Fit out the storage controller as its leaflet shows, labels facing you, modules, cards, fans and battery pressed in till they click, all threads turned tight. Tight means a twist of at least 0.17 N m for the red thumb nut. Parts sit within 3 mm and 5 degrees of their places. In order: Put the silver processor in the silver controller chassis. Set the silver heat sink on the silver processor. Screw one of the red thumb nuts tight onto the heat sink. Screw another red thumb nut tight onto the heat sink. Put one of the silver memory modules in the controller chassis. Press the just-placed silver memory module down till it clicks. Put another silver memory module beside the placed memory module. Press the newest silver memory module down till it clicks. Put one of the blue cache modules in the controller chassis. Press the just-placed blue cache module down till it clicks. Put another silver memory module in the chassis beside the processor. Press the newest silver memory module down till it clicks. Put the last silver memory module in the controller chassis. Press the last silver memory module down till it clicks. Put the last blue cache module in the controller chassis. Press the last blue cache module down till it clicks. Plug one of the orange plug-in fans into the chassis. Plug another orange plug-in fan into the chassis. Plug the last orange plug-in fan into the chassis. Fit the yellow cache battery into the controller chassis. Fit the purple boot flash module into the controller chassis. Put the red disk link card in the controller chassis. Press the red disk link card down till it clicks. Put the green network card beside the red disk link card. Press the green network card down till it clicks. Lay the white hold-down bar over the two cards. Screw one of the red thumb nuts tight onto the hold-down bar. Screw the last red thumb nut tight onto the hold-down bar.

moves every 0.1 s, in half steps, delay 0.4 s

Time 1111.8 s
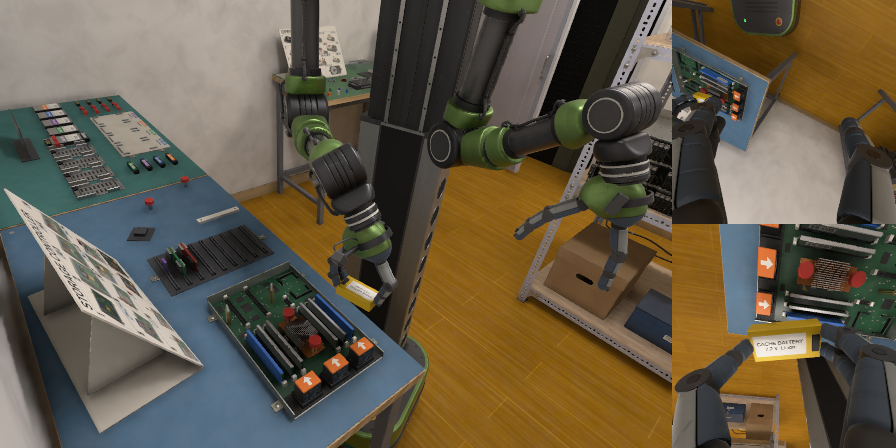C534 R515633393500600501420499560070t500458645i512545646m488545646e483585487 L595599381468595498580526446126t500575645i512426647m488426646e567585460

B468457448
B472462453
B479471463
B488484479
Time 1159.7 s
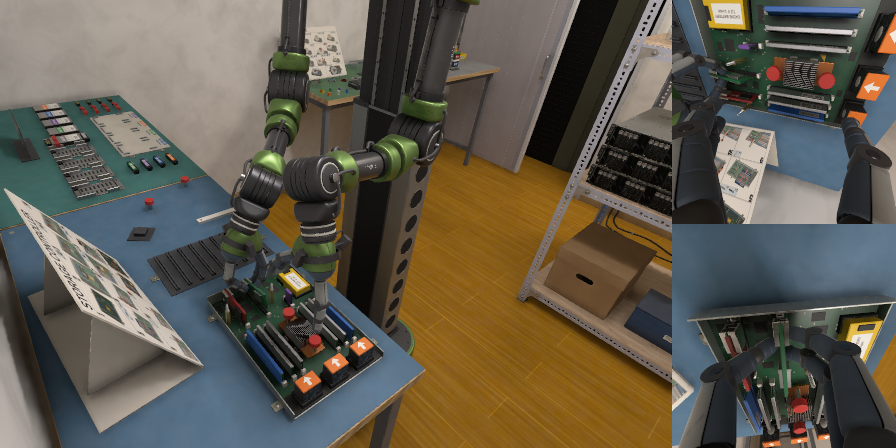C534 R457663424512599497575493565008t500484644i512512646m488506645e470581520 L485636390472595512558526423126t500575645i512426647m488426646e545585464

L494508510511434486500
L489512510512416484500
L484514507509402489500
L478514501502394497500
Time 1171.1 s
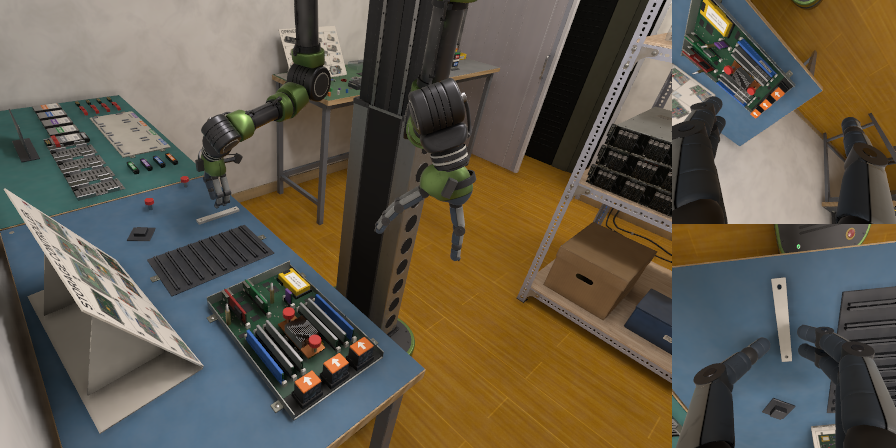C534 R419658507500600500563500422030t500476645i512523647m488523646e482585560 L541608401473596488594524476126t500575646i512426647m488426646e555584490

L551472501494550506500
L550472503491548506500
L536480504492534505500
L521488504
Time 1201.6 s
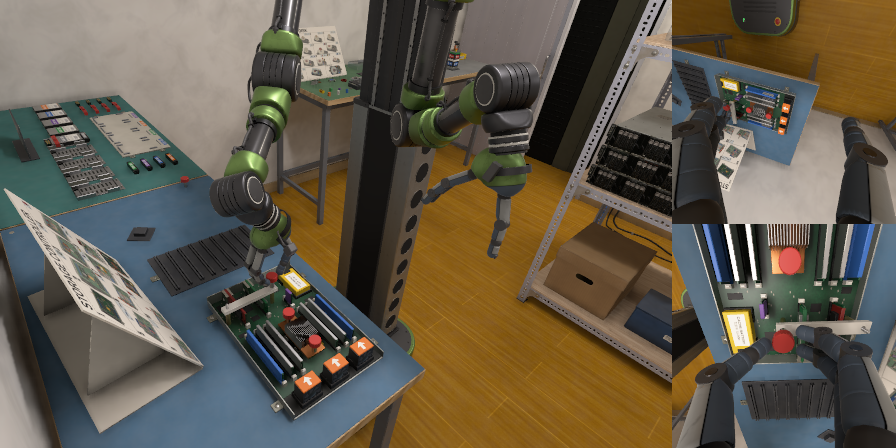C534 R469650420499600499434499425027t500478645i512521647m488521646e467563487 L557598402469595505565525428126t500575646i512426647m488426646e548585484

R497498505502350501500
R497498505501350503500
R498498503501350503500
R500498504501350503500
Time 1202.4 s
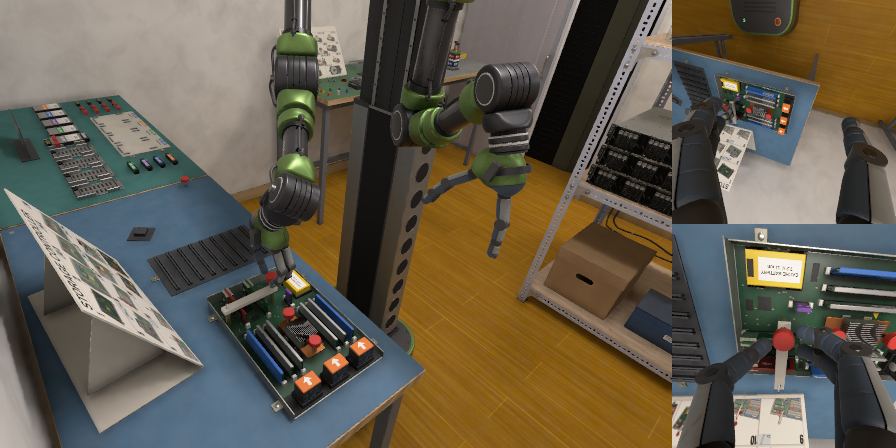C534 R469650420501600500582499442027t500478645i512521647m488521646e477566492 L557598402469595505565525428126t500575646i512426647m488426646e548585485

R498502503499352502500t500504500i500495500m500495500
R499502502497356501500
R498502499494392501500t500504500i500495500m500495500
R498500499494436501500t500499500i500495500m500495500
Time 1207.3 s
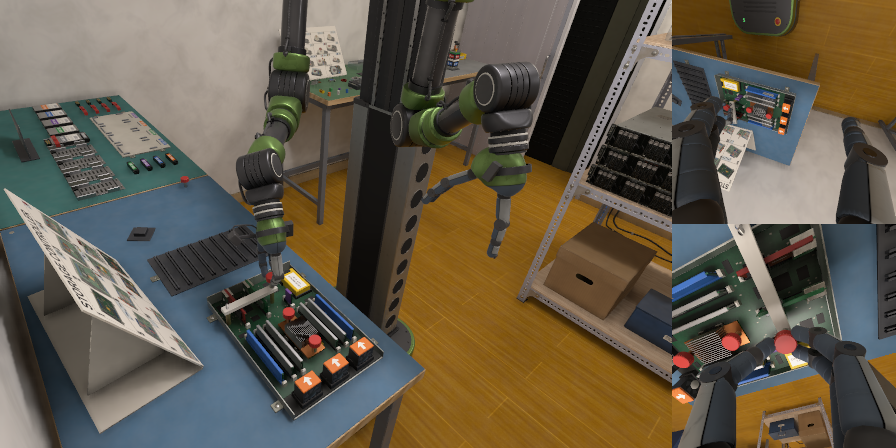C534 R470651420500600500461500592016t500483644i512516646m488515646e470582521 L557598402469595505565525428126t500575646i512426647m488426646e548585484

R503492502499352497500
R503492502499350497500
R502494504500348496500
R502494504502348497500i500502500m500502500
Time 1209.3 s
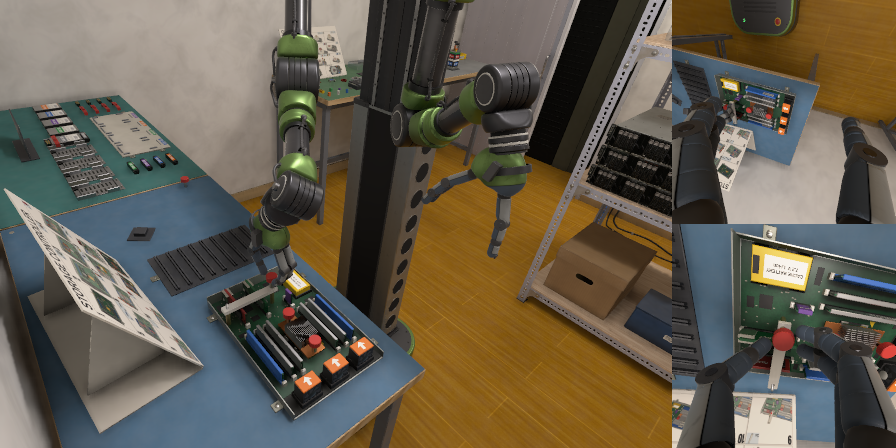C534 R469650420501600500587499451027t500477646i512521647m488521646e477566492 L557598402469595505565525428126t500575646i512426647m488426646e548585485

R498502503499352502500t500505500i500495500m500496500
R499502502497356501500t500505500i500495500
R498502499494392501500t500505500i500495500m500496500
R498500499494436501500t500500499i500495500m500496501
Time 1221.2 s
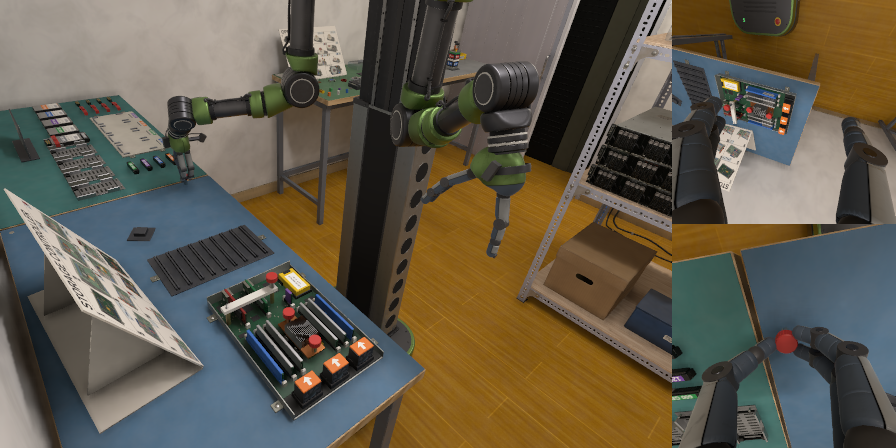C534 R383661548500600500560500420017t500484645i512517646m488517647e476586550 L557598402469595505565525428126t500575646i512426647m488426646e548585484

R510482372498452499500t500507498i500494498m500491497
R509490369498452499500t500508497
R509492369498452499500
R509492369497452501500
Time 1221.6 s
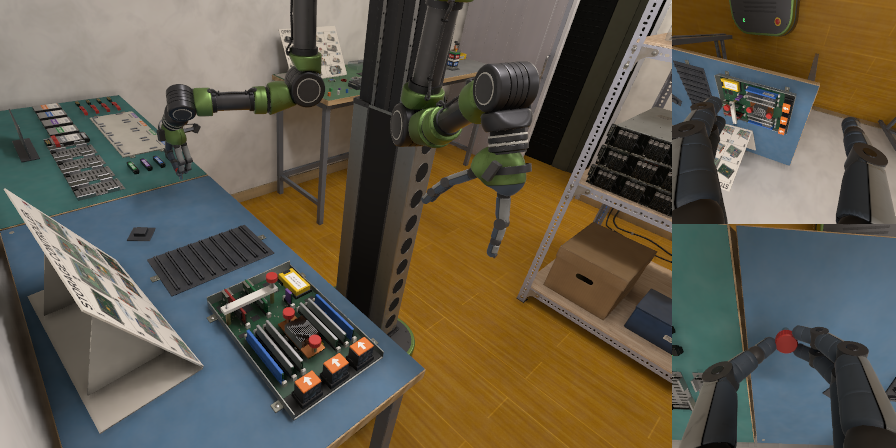C534 R384651535500600501576500435017t500484645i512517646m488517647e479586551 L557598402469595505565525428126t500575646i512426647m488426646e548585484

R510492367497452501500m500491497
R512492368497452501500
R512492368498452499500
R512492373498454499500
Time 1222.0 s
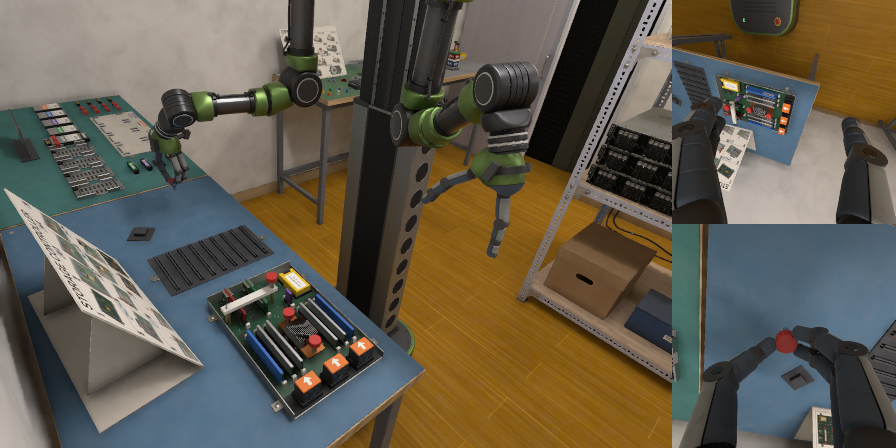C534 R386649513500600501591500458017t500484645i512517646m488517647e476586551 L557598402469595505565525428126t500575646i512426647m488426646e548585484

R510492383498456499500
R507494417498470499500
R504496455499482502500
Rt500507498m500492497
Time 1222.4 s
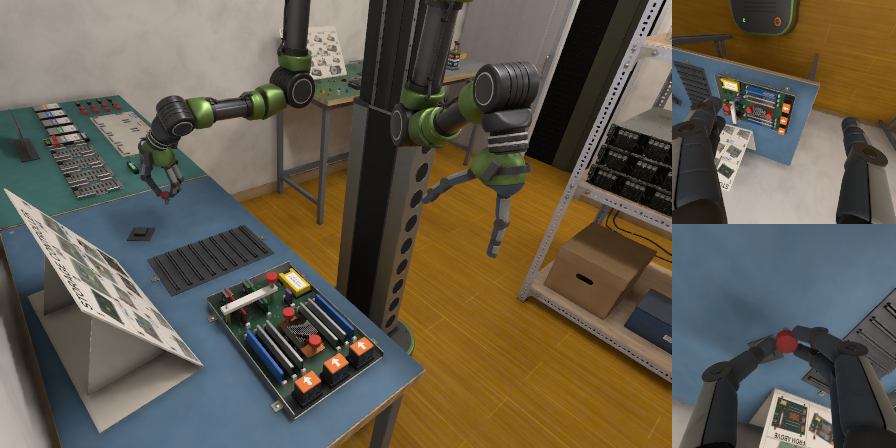C534 R388648492500600501599500484017t500484645i512517646m488517647e470586547 L557598402469595505565525428126t500575646i512426647m488426646e548585484

R502498497t500505499i500496499m500493498
R502498501498500499500
hold
Rt500506498
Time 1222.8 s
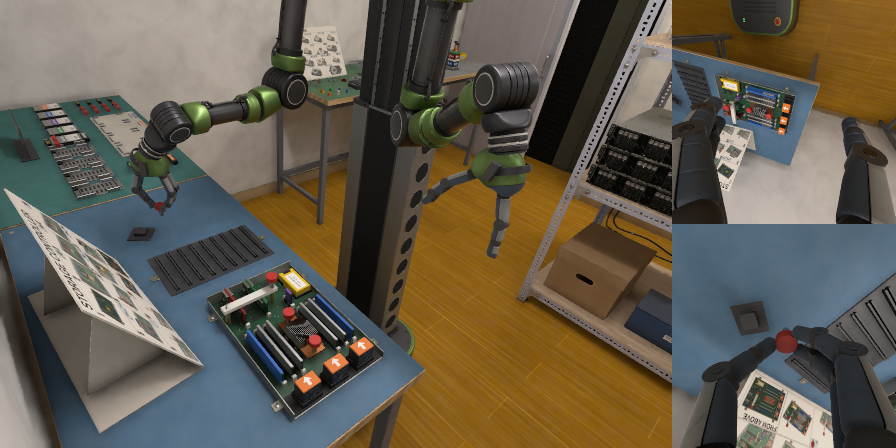C534 R389647479500600501600500500017t500484645i512517646m488517647e466585542 L557598402469595505565525428126t500575646i512426647m488426646e548585484

hold
B503503500
B512512500
B523522499
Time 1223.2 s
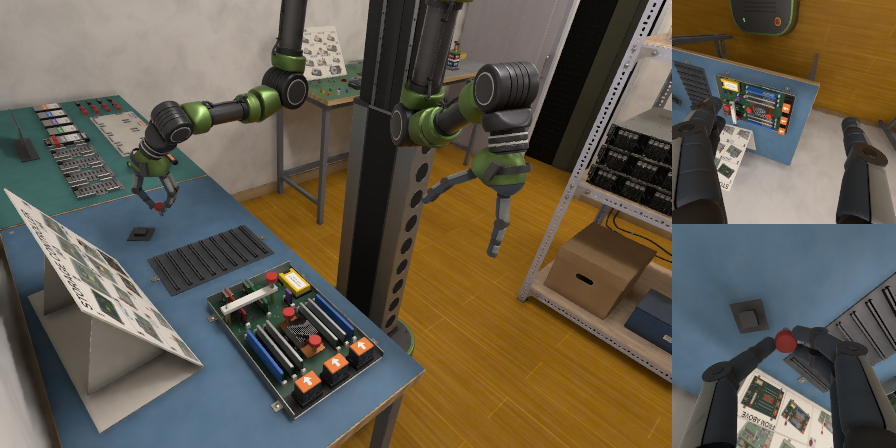C534 R389647479500600500600500501017t500483646i512517646m488516647e466585541 L557598402469595505565525428126t500575646i512426647m488426646e548585484

B530529499
B530528499
B522521500
B510509500
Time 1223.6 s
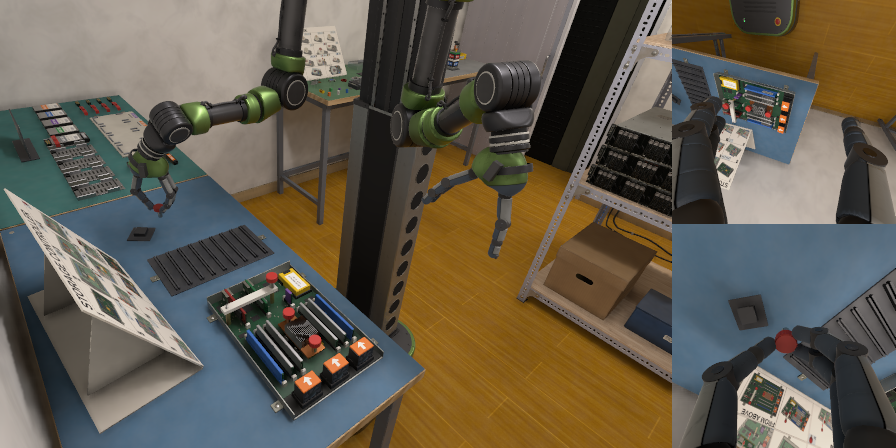C534 R389647476500600499600500500017t500483646i512517646m488517647e466585539 L557597400469595504565525428126t500575646i512426647m488426646e548585482

hold
hold
hold
hold
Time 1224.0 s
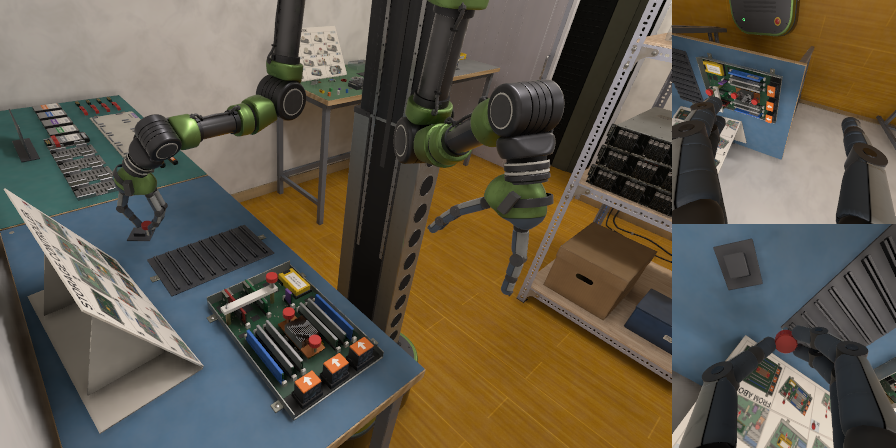C534 R388648456500600501600500500017t500483646i512517646m488517647e465585522 L556600379469595506565526429126t500575646i512426647m488426646e548585465

hold
hold
hold
hold
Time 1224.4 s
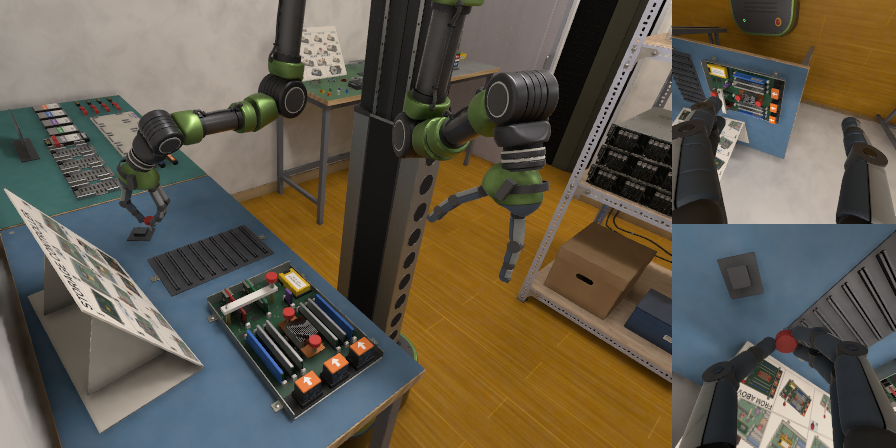C534 R388647462500600499600500500017t500483646i512517646m488517647e466585523 L557597386469595504565525428126t500575646i512426647m488426646e547585466

hold
hold
hold
hold
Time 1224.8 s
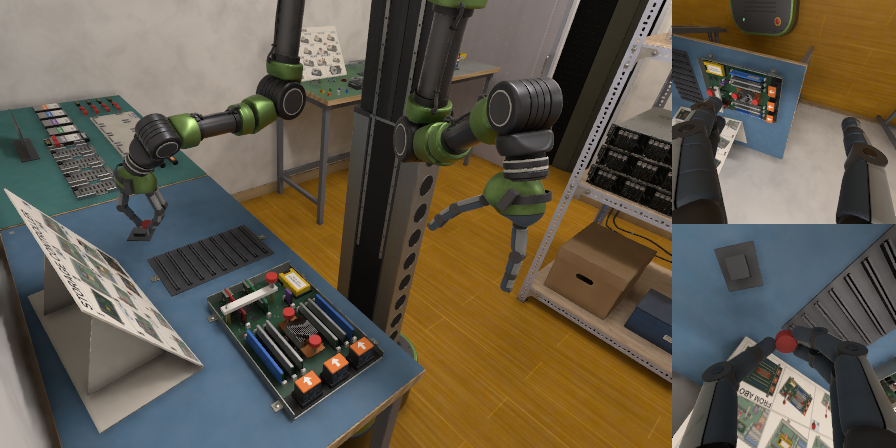C534 R388647458500600500600500500017t500483646i512517646m488517647e465585522 L556599381469595506565526428126t500575646i512426647m488426646e548585465

hold
R531494470500486500500
R562488442500472500500
R589482419500462500500
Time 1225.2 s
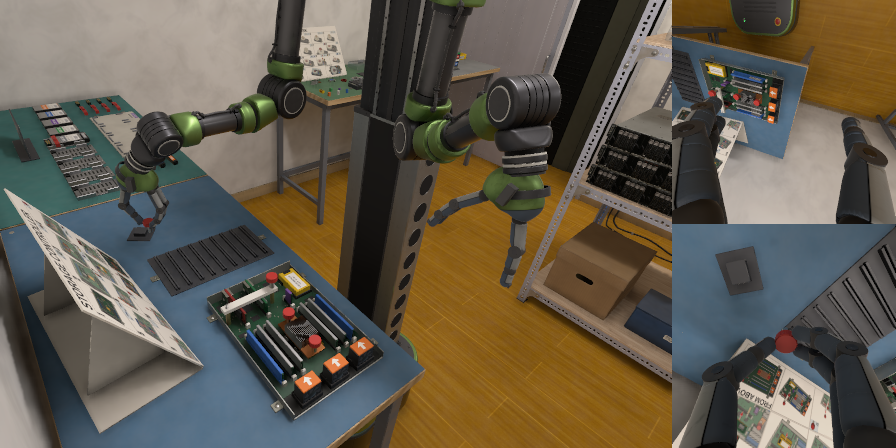C534 R388647460500600500600500500017t500483646i512517646m488517647e465585522 L556598383469595505565525428126t500575646i512426647m488426646e548585465

R601480407500456500500
R605480401500454500500
R606480396500452500500t500507498i500495499
R606480396498452499500t500508497i500495498m500492497
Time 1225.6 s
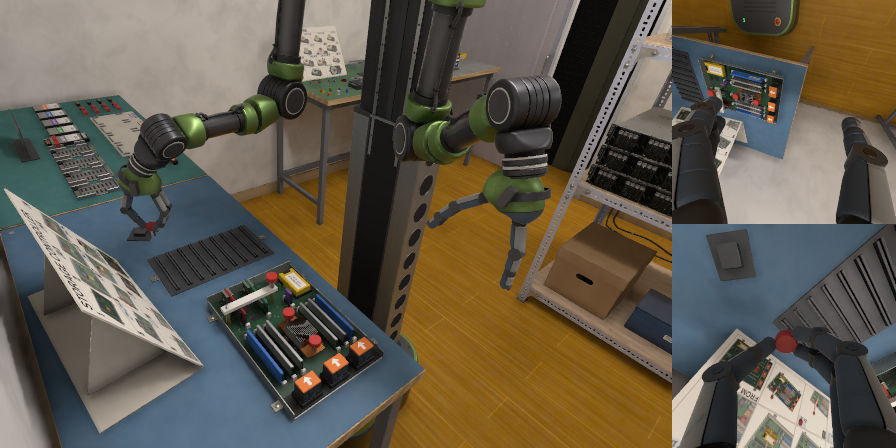C534 R394646454500600500600500509017t500483646i512517646m488517647e466585522 L556598382469595505565525428126t500575646i512426647m488426646e548585465

R604480398498452499500t500509497i500494498
R604478398498452499500
R606478399498452499500
R606478399498452499500
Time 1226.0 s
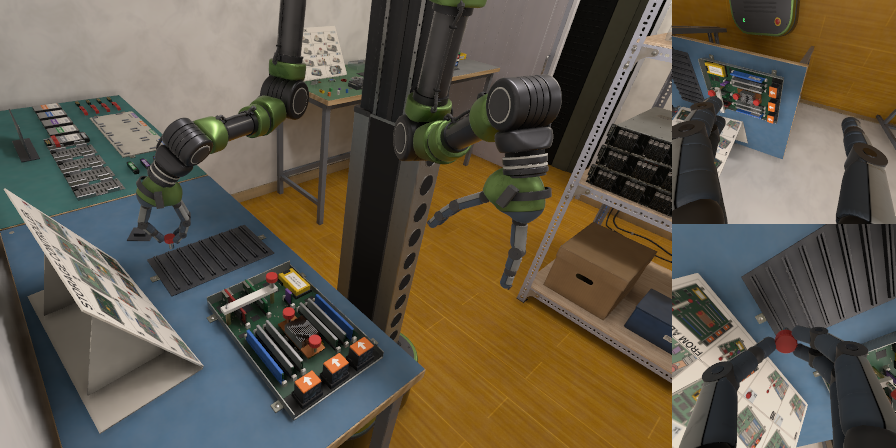C534 R410643438499600501594500534017t500483646i512517646m488517647e467585521 L556598383469595505565525428126t500575646i512426647m488426646e548585465

R606482399499454497500
R604490398498454499500
R597504405500456500500
R574530431500464500500
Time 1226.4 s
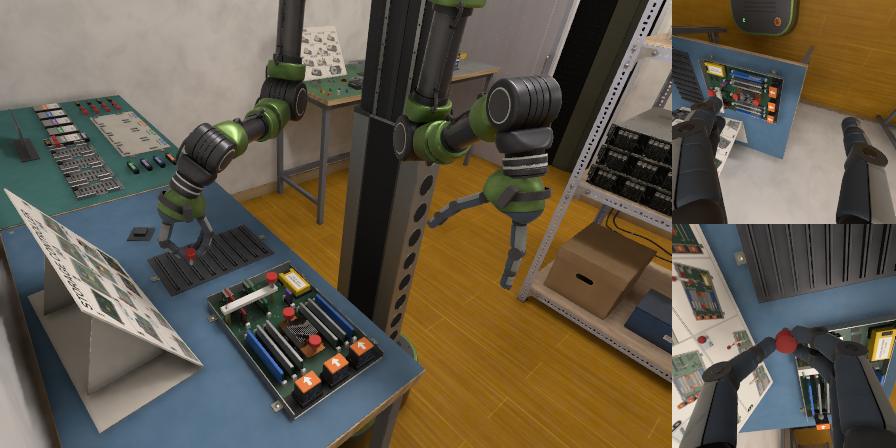C534 R427640422499600500582500558017t500483645i512517646m488516647e468585515 L556598383469595505565525428126t500575646i512426647m488426646e548585465

R546548458498474499500
R521544482
R508526495498492499500
Rt500507498i500495498m500493498
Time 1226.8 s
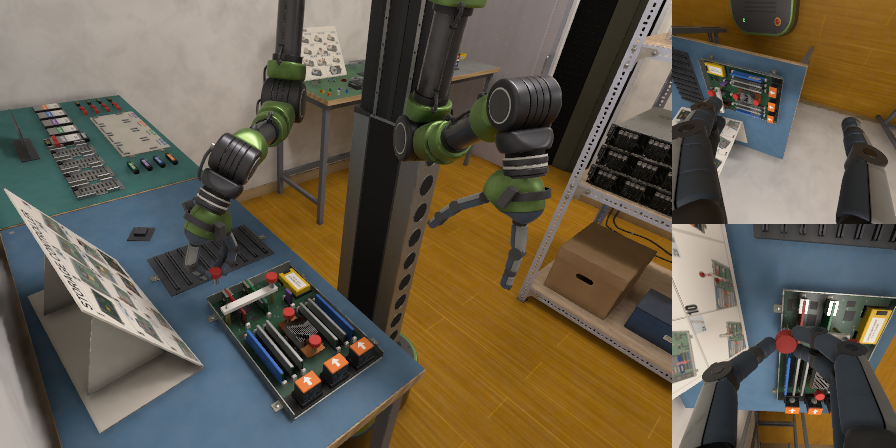C534 R444639406499600501565500576017t500483645i512517646m488516647e469583505 L557598382469595505565525428126t500575646i512426647m488426646e548585465

Rt500506498i500496498m500494498
hold
Ri500496499
R501498503
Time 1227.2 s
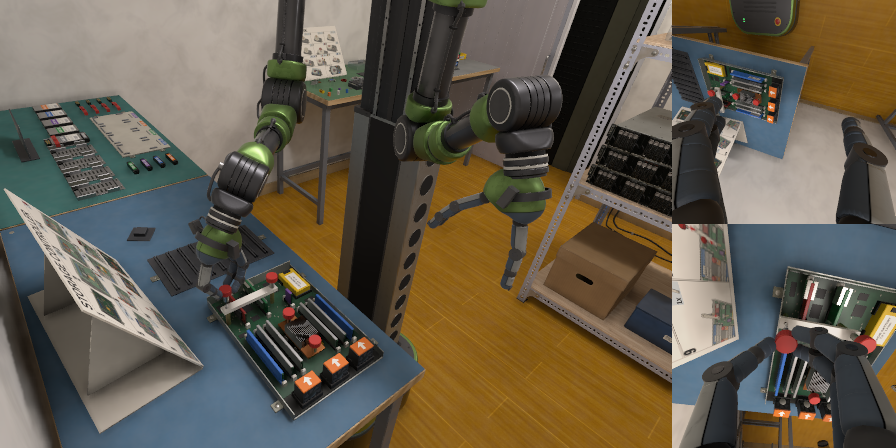C534 R448646402500600500558500582017t500483645i512517646m488516647e469582501 L557598382469595505565525428126t500575646i512426647m488426646e548585465

hold
R500496504
hold
hold
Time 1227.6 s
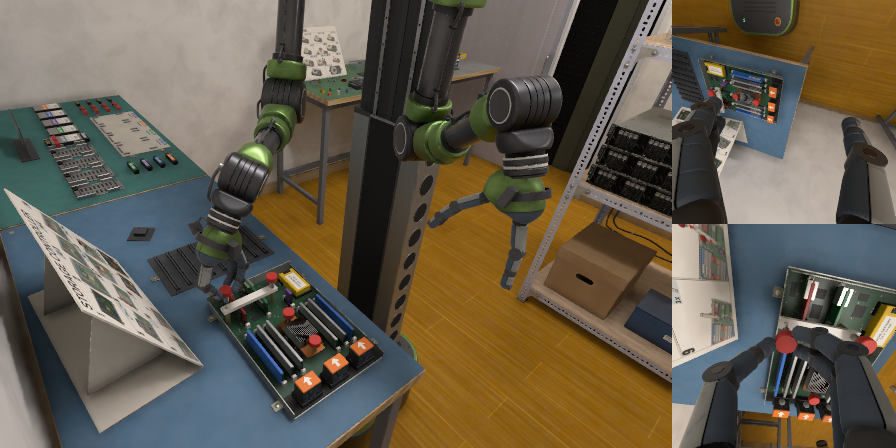C534 R448646402500600500557500582017t500483646i512517646m488517647e469582501 L557598382469595505565525428126t500575646i512426647m488426646e548585465

hold
hold
R500500504
R500504504
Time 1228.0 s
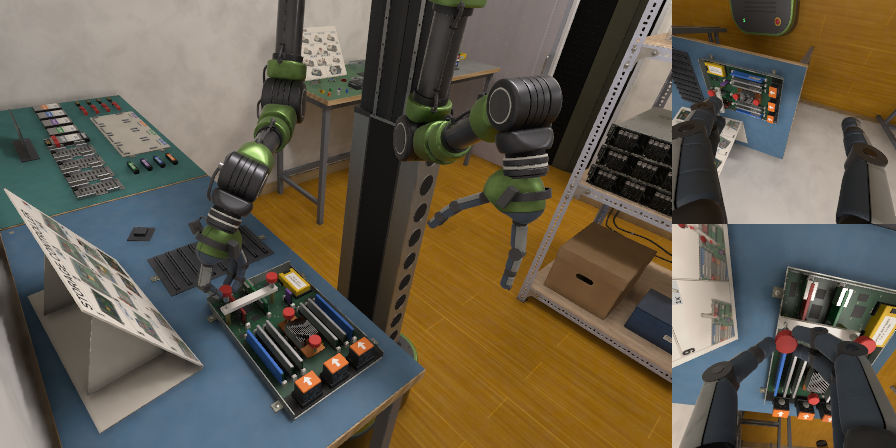C534 R448645402500600500557500582017t500483646i512517646m488517647e469582502 L557598383469595505565525428126t500575646i512426647m488426646e548585465

R500510504
R500516504
R501520503
R501520503
R501516503
R501512503
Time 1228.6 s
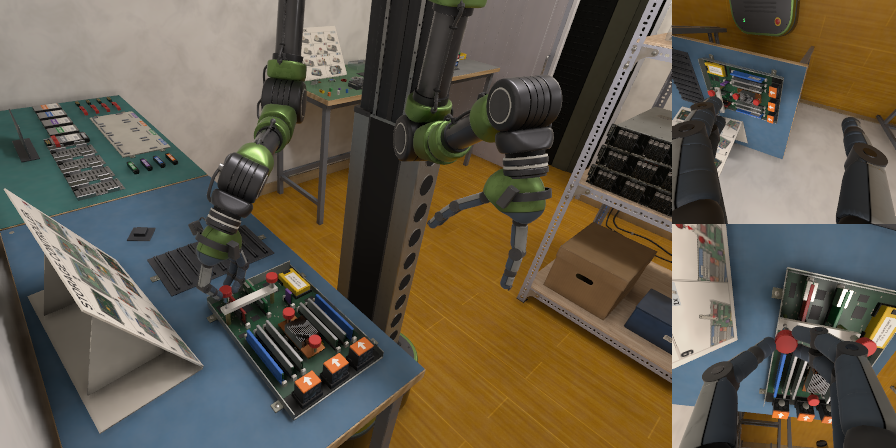C534 R448647402500600500557500582017t500483646i512517646m488517647e469582502 L557598382469595505565525428126t500575646i512426647m488426646e548585465

R501508503497502501500
R500504504496508500500
R500502504496546500500
R500500504497588498500t500507497i500495498m500493498
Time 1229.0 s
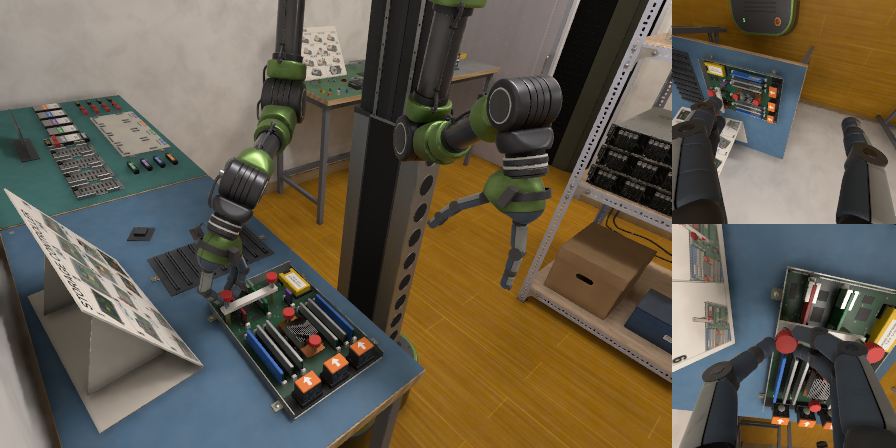C534 R448650402500600500557500582017t500483646i512517646m488517647e469582501 L557598382469595505565525428126t500575646i512426647m488426646e548585465

R500500504499622497500m500494498
R500500504498640499500t500508497m500493498
R500500504500648500500t500509497
R500498504500652500500i500495498
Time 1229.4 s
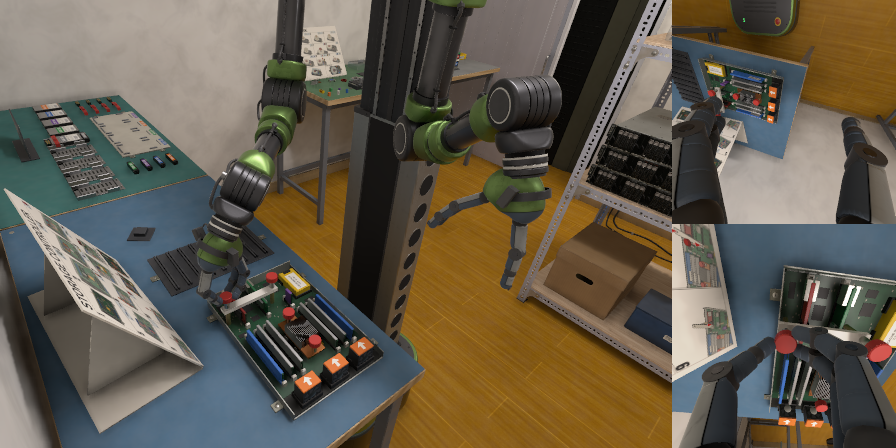C534 R448651402500600499567501574017t500483646i512517646m488516647e469582502 L556598383469595505565525428126t500575646i512426647m488426646e548585465

R500498504501652498500
R502498504501652498500
R502498504503652499500
R502498504504652498500
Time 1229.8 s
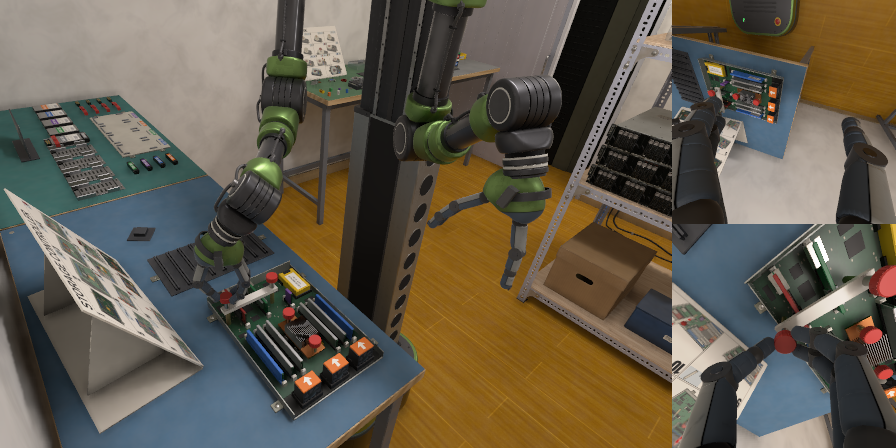C534 R448651403501600498600499508017t500483645i512516646m488516647e470578492 L557598383469595505565525428126t500575646i512426647m488426646e548585465

R502498504502650497500
R502498504502650497500
R502498504500652496500
R502498504502652494500
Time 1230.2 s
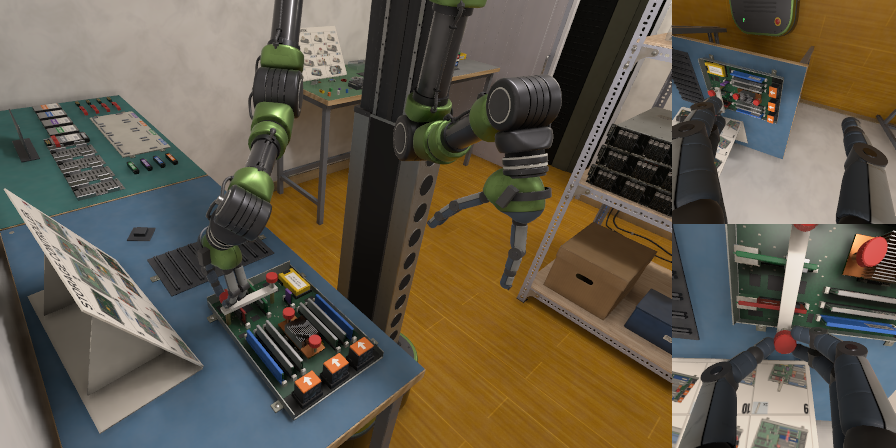C534 R448651403500600497573498431016t500482645i512516645m488516647e468569476 L556598383469595505565525428126t500575646i512426647m488426646e548585465

R502498501502652494500
R502498501502652494500
R502498501499652494500
R502498501499652494500
